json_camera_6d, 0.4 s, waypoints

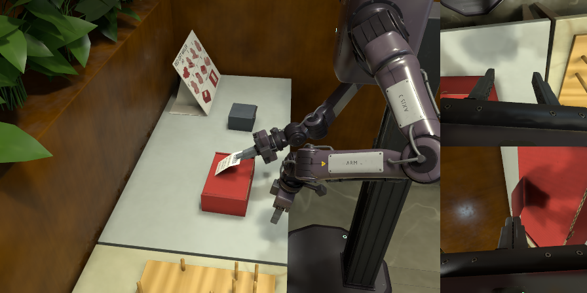R 71 38 1402, -90 38 19, 43 77 48, 0. L 175 199 1205, -18 72 67, -34 60 -72, 60. Base. Camera 1027, -2 -80 -60
{"right": {"position": [0.071, 0.038, 1.402], "rotation": [-0.034, -0.516, 0.856, 0.425, 0.768, 0.479], "gripper": 0.000}, "left": {"position": [0.175, 0.199, 1.205], "rotation": [0.921, 0.363, -0.138, -0.344, 0.597, -0.725], "gripper": 0.060}, "base": [0.000, 0.000, 0.000]}

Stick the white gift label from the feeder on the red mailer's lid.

{"right": {"position": [0.080, 0.053, 1.412], "rotation": [-0.033, -0.515, 0.856, 0.426, 0.768, 0.479], "gripper": 0.000}, "left": {"position": [0.175, 0.198, 1.205], "rotation": [0.921, 0.364, -0.138, -0.344, 0.597, -0.725], "gripper": 0.060}, "base": [0.000, 0.000, 0.000]}
